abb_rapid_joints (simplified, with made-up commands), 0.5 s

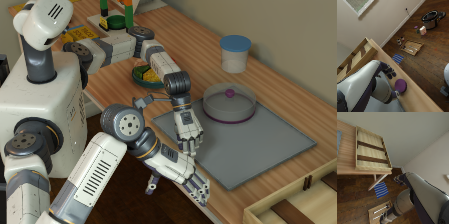R joints 93 73 -49 120 -93 102 -137, 437 -332 334, 0 0 -100, 100 0 0, 96, tips 15 -12 123, 21 106 124, 4 106 125, -13 107 122, -28 104 102. L joints 61 61 -70 128 76 -57 -1, 422 134 49, 0 0 -100, -43 90 0, 39, tips 15 -20 124, 24 -73 126, 6 -74 126, -10 -41 65, -21 -39 60. Torso joints 673. Base. Camera 507 -1153 1156, -8 80 -59, 100 10 -1
T_ROB_R: MoveAbsJ [93.5,73.5,-48.6,120.5,-93.4,102.2,-136.7], v10, fine, tool0;
T_ROB_R: g_MoveTo 96.0;
T_ROB_R: Set_thumb [14.9,-12.0,123.1];
T_ROB_R: Set_index [21.1,105.7,124.2];
T_ROB_R: Set_middle [4.0,106.3,125.3];
T_ROB_R: Set_ring [-12.5,106.7,121.6];
T_ROB_R: Set_little [-28.1,104.4,102.2];
T_ROB_L: MoveAbsJ [61.4,60.9,-70.4,127.6,76.4,-56.8,-1.1], v10, fine, tool0;
T_ROB_L: g_MoveTo 38.5;
T_ROB_L: Set_thumb [14.8,-20.2,124.4];
T_ROB_L: Set_index [23.6,-73.3,125.5];
T_ROB_L: Set_middle [6.0,-74.1,125.8];
T_ROB_L: Set_ring [-9.8,-40.7,65.5];
T_ROB_L: Set_little [-21.3,-39.2,59.6];
Set_torso [672.9];
Set_base [0.0,0.0,0.0];

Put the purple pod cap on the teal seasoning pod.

T_ROB_L: MoveAbsJ [58.1,60.7,-72.0,126.4,72.8,-53.9,-1.9], v60, fine, tool0;
T_ROB_L: g_MoveTo 57.6;
T_ROB_L: Set_thumb [14.8,-10.2,124.4];
T_ROB_L: Set_index [23.6,-83.3,125.5];
T_ROB_L: Set_middle [6.0,-83.1,125.8];
T_ROB_L: Set_little [-20.7,-39.4,59.8];
Set_base [-0.1,-0.1,0.0];
